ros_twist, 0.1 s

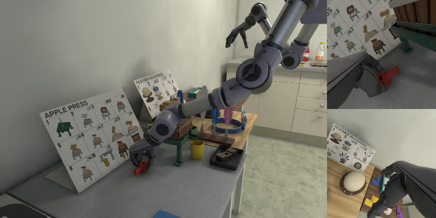R 458 -308 1209, 0 0 -100, 100 0 0, 96, tips 15 -12 123, 26 105 124, 5 106 125, -16 106 122, -40 102 103. L 457 522 810, 0 0 -100, -99 -14 0, 23, tips 14 -28 124, 22 -65 125, 5 -65 125, -11 -40 63, -27 -38 56. Base. Camera -114 1117 1314, 59 -74 -32, -79 -62 -1

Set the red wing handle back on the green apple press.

right_twist: {linear: {x: 0.000, y: 0.000, z: 0.000}, angular: {x: 0.00, y: 0.00, z: 0.00}}
right_gripper: {position: 0.096}
right_thumb: {thumb_x: 0.000, thumb_y: 0.000, thumb_z: 0.000}
right_index: {index_x: 0.000, index_y: 0.000, index_z: 0.000}
right_middle: {middle_x: 0.000, middle_y: 0.000, middle_z: 0.000}
right_ring: {ring_x: 0.000, ring_y: 0.000, ring_z: 0.000}
right_little: {little_x: 0.000, little_y: 0.000, little_z: 0.000}
left_twist: {linear: {x: -0.003, y: -0.020, z: 0.200}, angular: {x: -0.01, y: 0.01, z: -0.08}}
left_gripper: {position: 0.008}
left_thumb: {thumb_x: 0.000, thumb_y: 0.000, thumb_z: 0.000}
left_index: {index_x: 0.000, index_y: 0.000, index_z: 0.000}
left_middle: {middle_x: 0.000, middle_y: 0.000, middle_z: 0.000}
left_ring: {ring_x: 0.000, ring_y: 0.000, ring_z: 0.000}
left_little: {little_x: 0.000, little_y: 0.000, little_z: 0.000}
cmd_vel: {linear: {x: 0.000, y: 0.000}, angular: {z: 0.00}}
